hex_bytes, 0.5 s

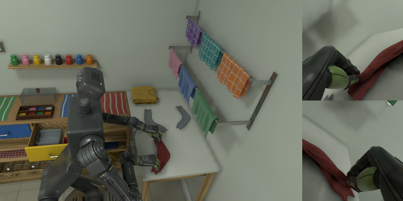R 147 1171 869, 58 81 8, 80 -58 11, 0, tips 12 38 125, 17 51 125, 4 50 127, -12 47 122, -28 49 109. L 165 1172 1087, 56 82 -12, -80 58 17, 0, tips 14 -41 125, 22 -51 126, 3 -51 126, -13 -47 122, -27 -49 109. Base. Camera 1383, 6 60 79, 100 -10 0

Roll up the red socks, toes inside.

818764801800800800FFF8008008008008008008008008008008008008008008008128AA7FF800800800FFF800800800800800800800800800800800800800800800800800800
